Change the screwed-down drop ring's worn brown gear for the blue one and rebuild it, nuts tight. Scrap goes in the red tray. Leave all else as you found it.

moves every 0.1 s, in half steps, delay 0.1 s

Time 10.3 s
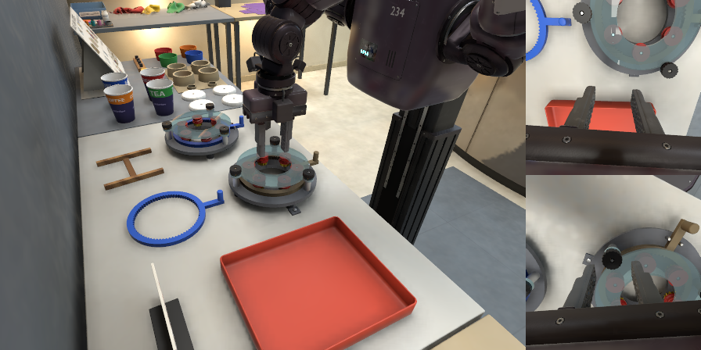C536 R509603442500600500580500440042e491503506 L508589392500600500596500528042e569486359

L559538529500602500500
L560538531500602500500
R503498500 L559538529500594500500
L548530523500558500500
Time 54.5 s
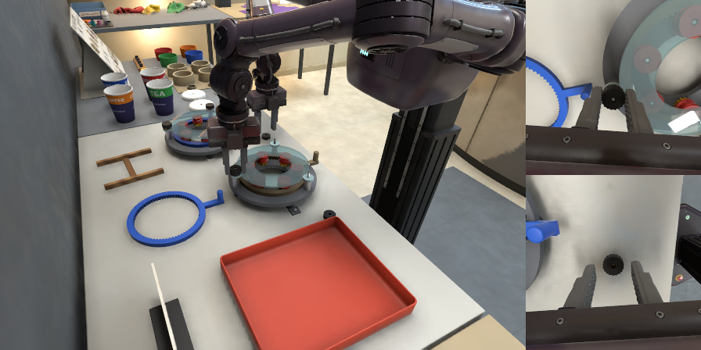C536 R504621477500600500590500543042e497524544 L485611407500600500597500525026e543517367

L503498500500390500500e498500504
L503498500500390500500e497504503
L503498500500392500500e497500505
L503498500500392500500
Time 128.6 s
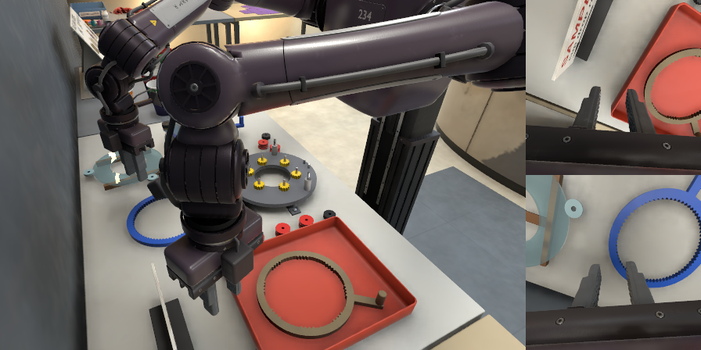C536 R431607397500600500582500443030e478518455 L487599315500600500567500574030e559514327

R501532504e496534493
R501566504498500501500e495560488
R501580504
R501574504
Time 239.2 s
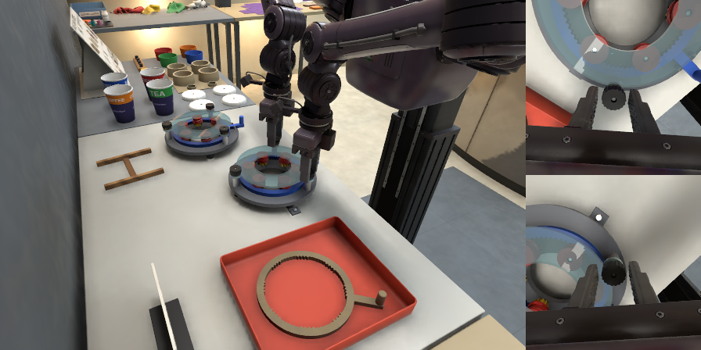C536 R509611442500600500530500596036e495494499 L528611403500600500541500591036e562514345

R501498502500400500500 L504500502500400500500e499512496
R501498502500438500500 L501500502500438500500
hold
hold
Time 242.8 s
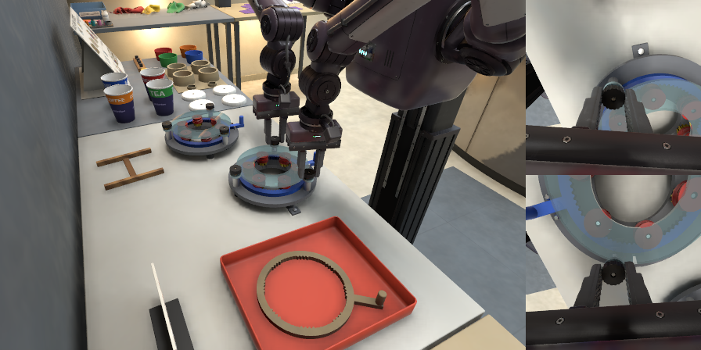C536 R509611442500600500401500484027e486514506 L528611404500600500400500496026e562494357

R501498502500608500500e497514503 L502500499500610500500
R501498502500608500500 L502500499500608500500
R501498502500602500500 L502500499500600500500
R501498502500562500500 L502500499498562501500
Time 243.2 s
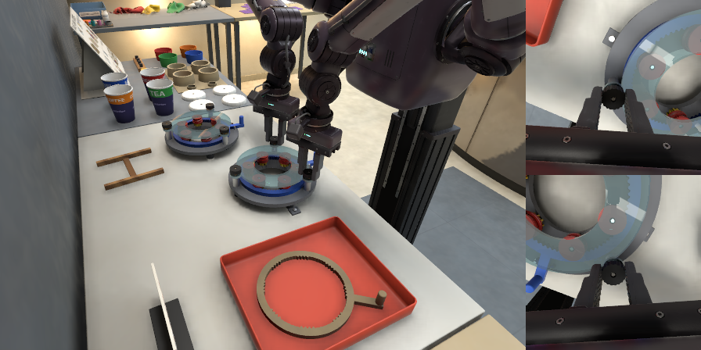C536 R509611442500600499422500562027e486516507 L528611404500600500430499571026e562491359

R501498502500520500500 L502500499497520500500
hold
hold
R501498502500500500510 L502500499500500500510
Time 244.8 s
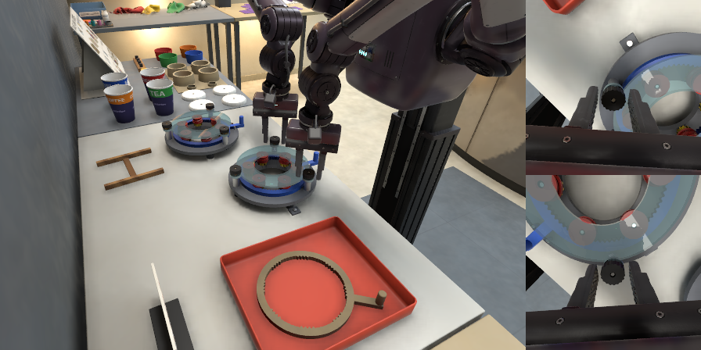C536 R509611442500600500400500502037e486514506 L528611403500600500401500514036e562494357

R503498500500396500500 L503500500500396500500
R503498500500396500500e506480492 L501500502500396500500e498518488
R501498502498396501500 L501498502500398500500
R501498502498396501500 L503498500498398501500
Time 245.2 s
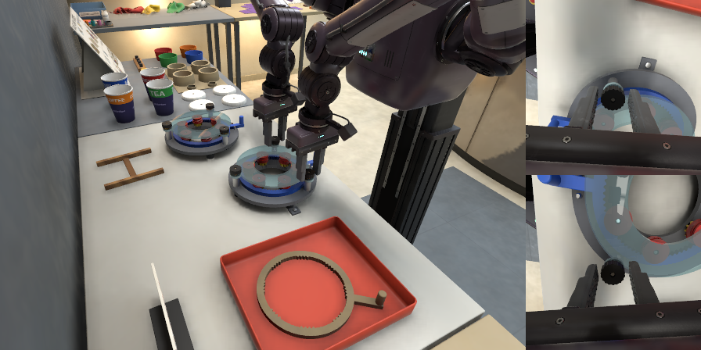C536 R509611442500600500429500430037e487510505 L528611404500600500421500439036e562498353

R501498502500396500500e506482492 L503498500498396501500
R501500502500396500500 L501500502500396500500
R503500500500398500500 L501500502500396500500
R503500500500398500500e509480489 L503500500500396500500e499518490
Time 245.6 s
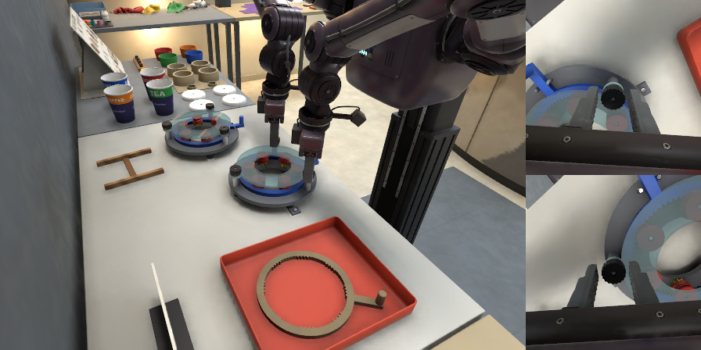C536 R509611442500600500501500400037e489506504 L528611404500600500489500401036e561503350

R502498499500396500500 L503498500500396500500
R501498502500396500500 L503498500500398500500
R501498502500398500500e509482492 L501498502500398500500e499518493
R501498502500396500500 L501500502500396500500
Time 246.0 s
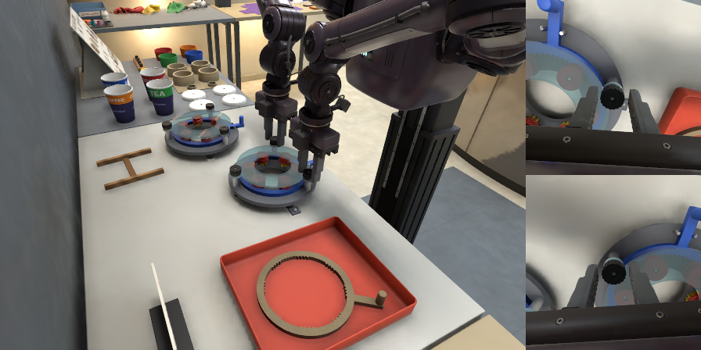C536 R509611442500600500572500431037e491502502 L528611403500600500563500423036e562507347

R503498500499396498500 L501500502498396501500
R503498500499398498500e511480491 L501500502498396501500e498516494
R501500502500396500500 L501498502500396500500
R501500502500396500500 L503498500500398500500
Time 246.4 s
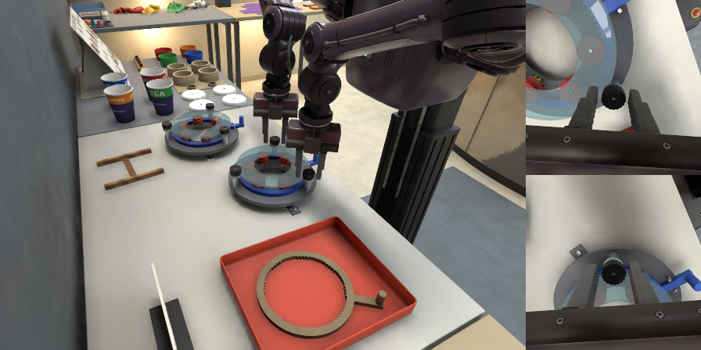C536 R509611442500600500600500504037e493497500 L528611403500600500600500492036e562511346

R503498500500398500500 L503500500500398500500e499514496
R503498500500398500500e502498499 L501500502501396502500e499506498
R501500502499396498500 L501498502500396500500e500492503
R501500502499396498500e498502501 L501498502500398500500
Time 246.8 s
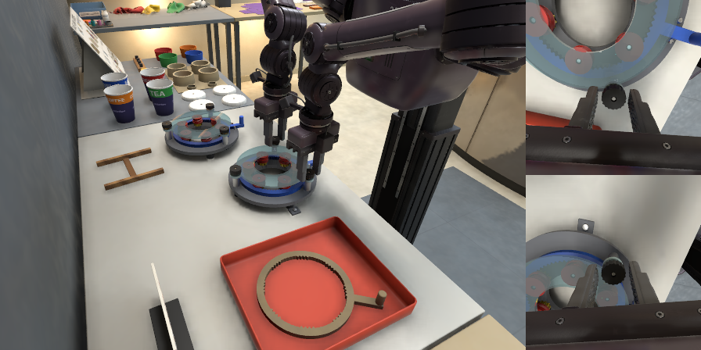C536 R509611442500600500567500574037e495494499 L528611403500600500575500566036e562514345

R501498502500396500500e496504501 L501498502500398500500
R501498502500404500500 L503500503500404500500
R500498500500442500500 L501500502500440500500
R503500500500480500500 L503500500500480500500
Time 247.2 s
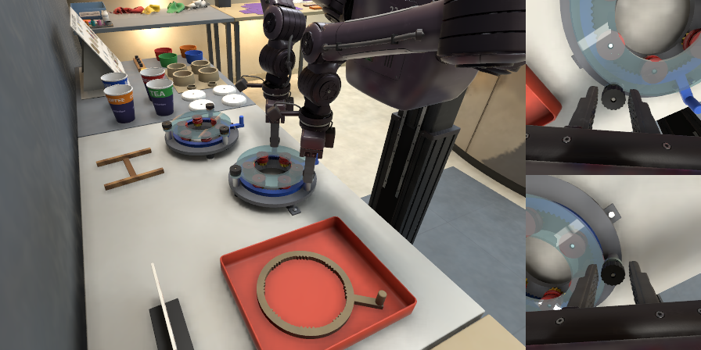C536 R509611442500600500500500600037e495494499 L528611404500600500513500599036e561515344

L503498500
R501498502500500500473 L501498502500500500473
L501498502
hold
hold
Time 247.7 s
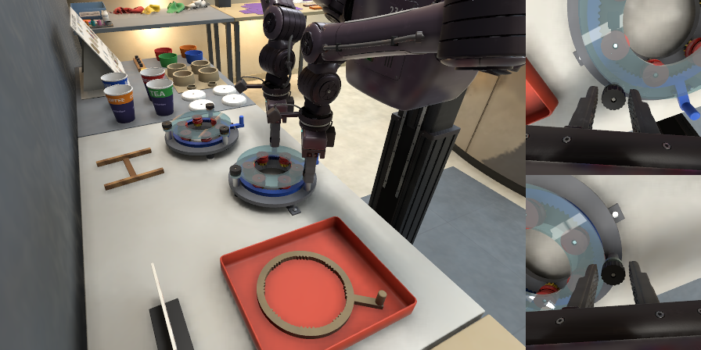C536 R509611442501600500496500600037e495494498 L528611404500600500509500600036e562516344

hold
hold
R501500502500508500500 L503500500500508500500
R501500502500546500500 L503500500500544500500e498488507
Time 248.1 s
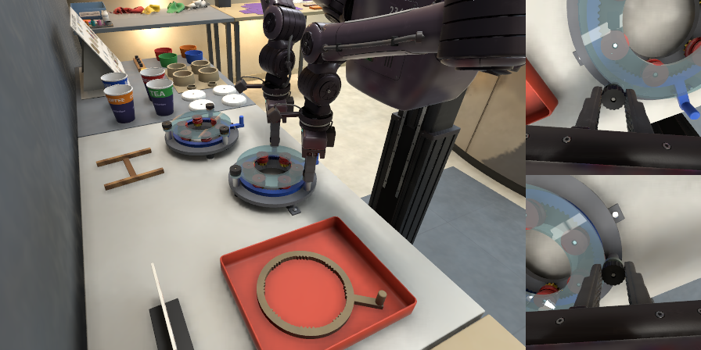C536 R509611442500600500496500600026e495494498 L528611404500600500509500600026e562516344

R501500502500584500500 L503500500500584500500
R501500502501600502500 L503500500500600500500
R503500500501602502500 L503500500500602500500e499482508
R503500500501604502500 L503500500500604500500
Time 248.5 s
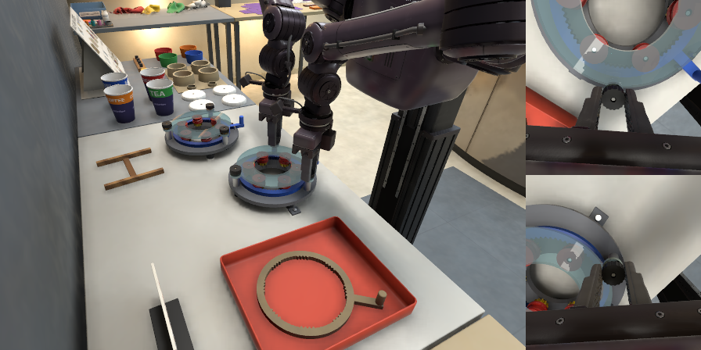C536 R509611442501600500548500588026e493497500 L528611404500600500558500581026e562513345

R503500500500604500500e491516505 L503500500500604500500
R502500499500602500500 L503500500500604500500
R502500499500602500500 L503500500500604500500e498482510
R500500500501604502500 L503500500500602500500
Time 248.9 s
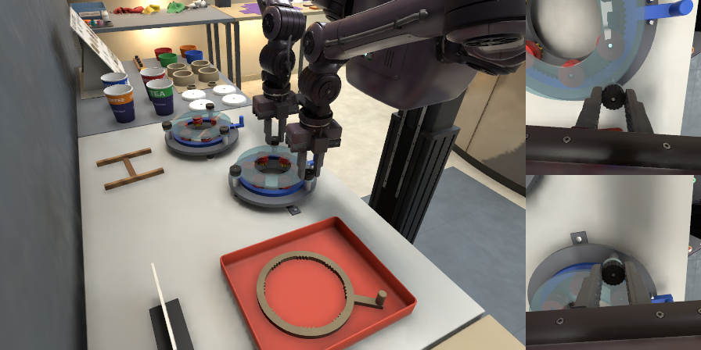C536 R509611442501600500596500527026e491501502 L528611404500600500599500515026e562509347

R500500500501604502500 L503500500500602500500
R500500500501604502500 L503500500500604500500e499482511
R500500500501604502500 L503500500500604500500
R500500500501602502500e494514500 L503500500500604500500
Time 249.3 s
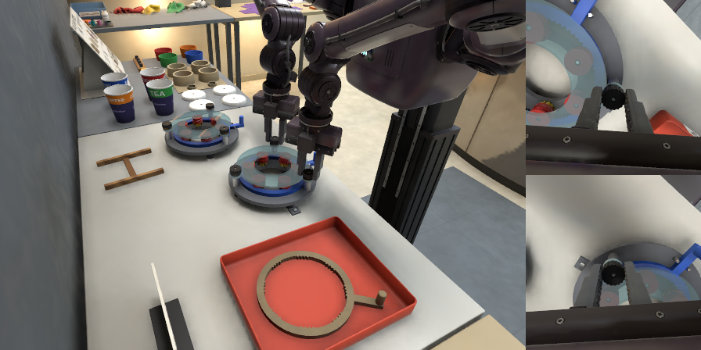C536 R510611442501600500586499450026e489506504 L528611404500600500580500440026e562505349

R500500500501602502500 L503498500500602500500
R500500500501604502500 L503500500500602500500e499480514
R498500501501604502500 L503500500500604500500
R498500501501602502500e496514498 L503500500500604500500
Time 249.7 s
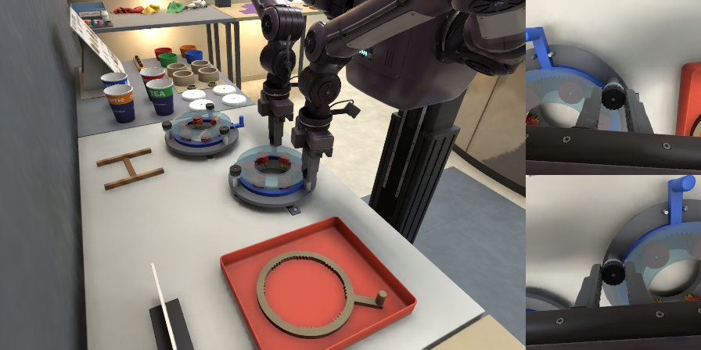C536 R510611442500600499525499403026e487510505 L528611404500600500513500401026e562501351

R498500501503604500500 L503498500500604500500
R498500501503604500500 L503498500500602500500e500478518
R498500501503602500500 L503500500500602500500
R498500501502604499500e500500497 L503500500500604500500
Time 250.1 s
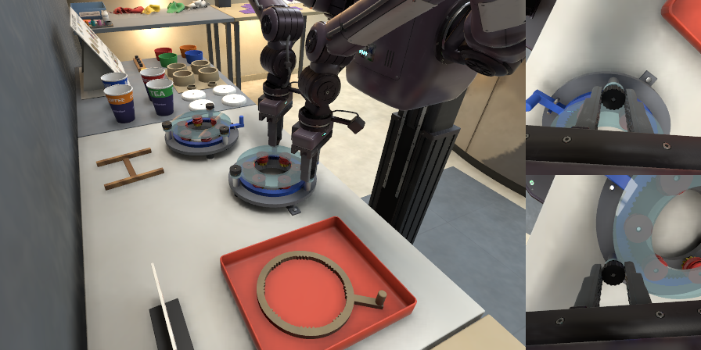C536 R510611442500600499448500415026e486514506 L528611404500600500438500421026e562496355

R500500503502604499500e503488495 L503498500500604500500e498496504
R500500503503604500500 L503500500498604501500
R500500503503606500500e497512500 L503500500498606501500e498498504
R500500503500608500500e502494499 L503500500500608500500e499506496
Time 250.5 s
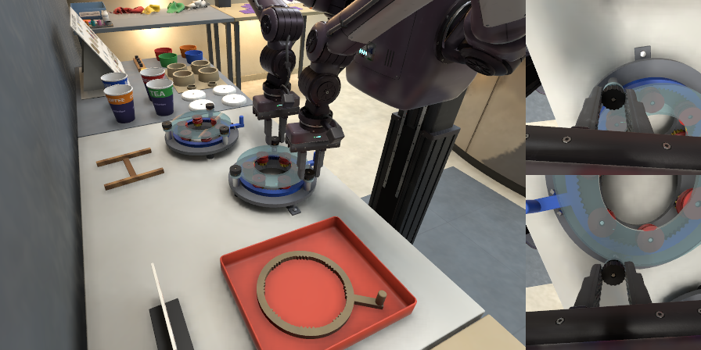C536 R509611442500600500403500476026e486514506 L528611404500600500401500488027e562494357

R501500502500602500500e503490497 L501498502500600500500
R500498500500564500500 L503498500500562500500
R500498500
R500498500498506501500
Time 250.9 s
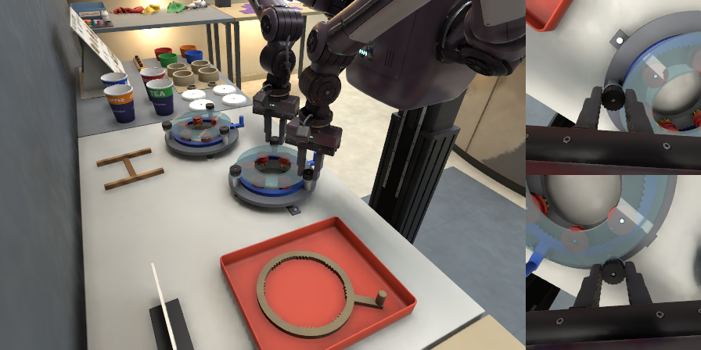C536 R509611442501600500408500540027e486513506 L528611403499600500413500550026e562493357

hold
hold
R500498500500502500516 L504498502500504500516
hold
hold
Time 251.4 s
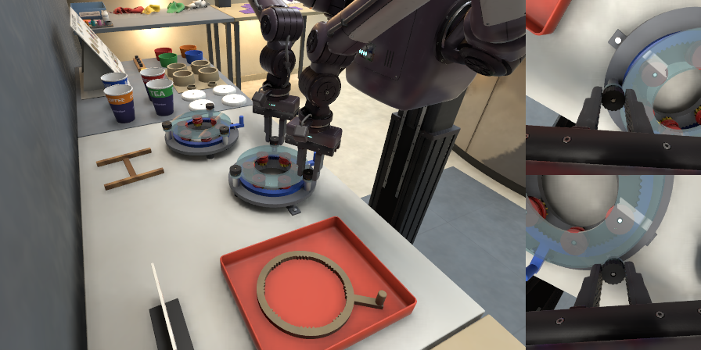C536 R509611442501600500409501542026e486513506 L528611403500600500414500552026e562493357

L501498502
hold
hold
R503496500 L501496502
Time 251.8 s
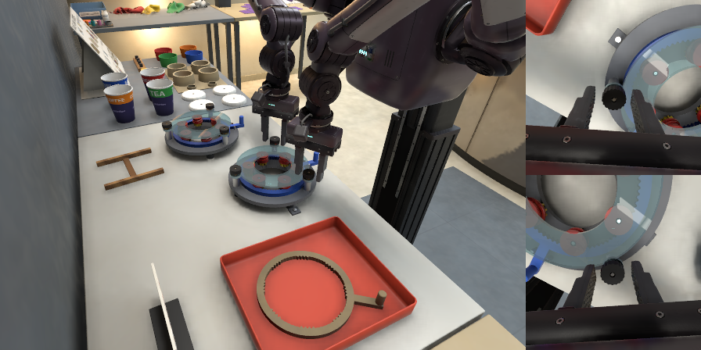C536 R509611442501600500409501542042e486513506 L528611403500600500415500553042e562493357

R503476500 L501474502
R500454506501494502540 L503452495500494500540
R482448528501466502540e516460541 L511448467500466500540
R461450553500436500540e529448572 L517452436500436500540e569514436
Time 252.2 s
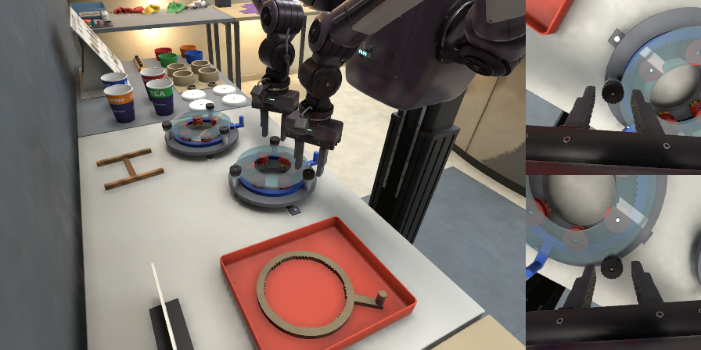C536 R509606443500600500409500541042e487511508 L528606403500600500414500551042e565490356

R453452563500424500540e532460585 L519454424500424500540e577526430
R454456560500428500540e529480578 L519456424500426500540e575532440
R465468548500454500538e522492554 L514466442499454498540e555526459
R477478532 L510480463499486498540
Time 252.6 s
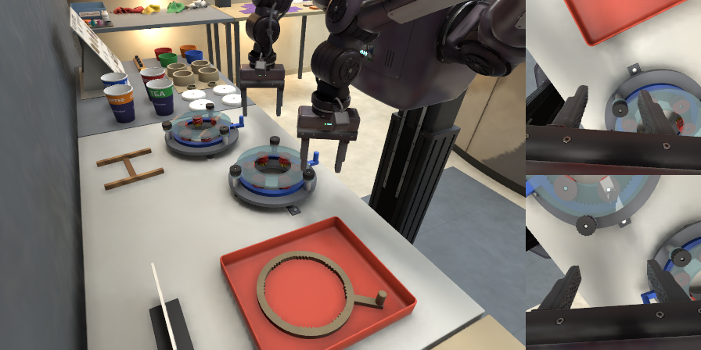C536 R499595455500600499401500490087e494502525 L531595388499600500400499501066e583494342

R489490515 L506490482497498500529
hold
R501500502
hold
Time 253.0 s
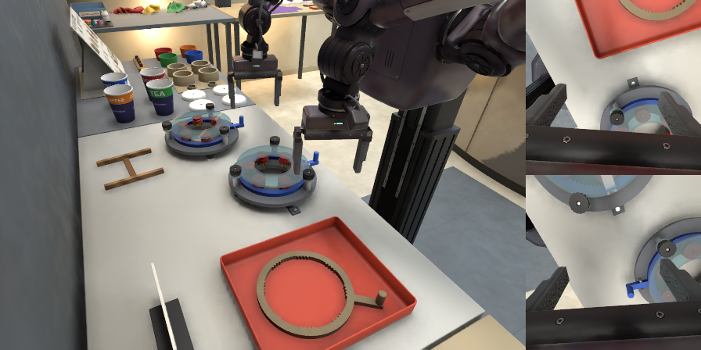C536 R496593459500600499402500483110e496502530 L533593383500600500400500494110e588496340

hold
hold
hold
hold
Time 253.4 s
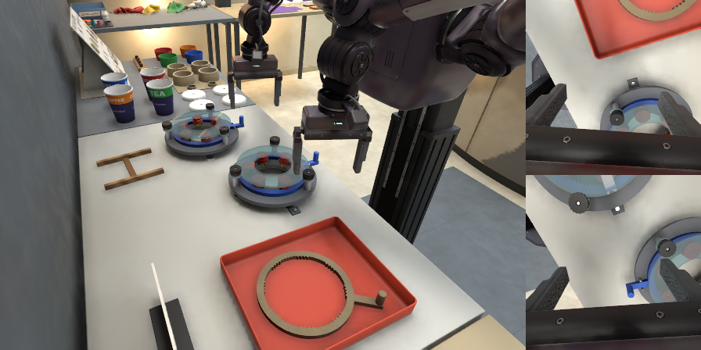C536 R496593459500600500401500483110e496502530 L533593382500600499400500494110e587496340

hold
hold
hold
hold
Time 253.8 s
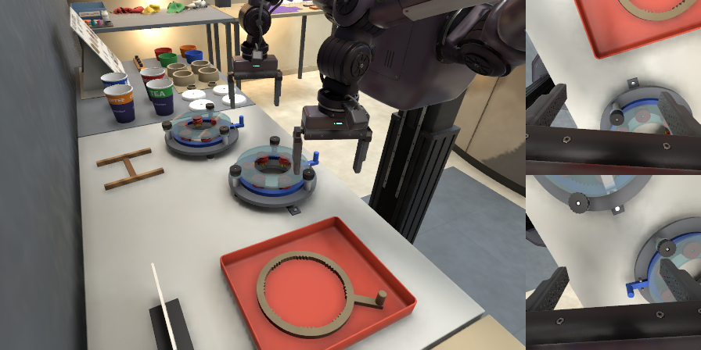C536 R496593459500600500401500483110e496502530 L533593382500600499400500494110e587496340

done
